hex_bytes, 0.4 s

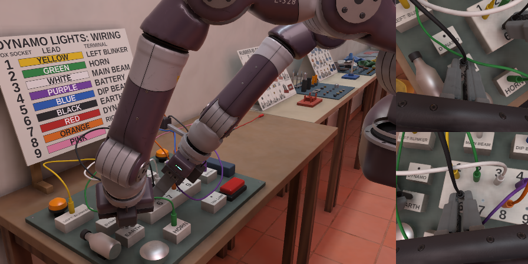R -85 395 706, -57 80 15, 27 1 96, 11. L -139 401 603, -13 82 56, 97 -1 25, 11. Base. Camera 468, 0 34 94, 100 0 0

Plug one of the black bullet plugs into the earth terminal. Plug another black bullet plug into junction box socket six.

7BC802850800800800FF17BC8098558067FA802FEA800800800
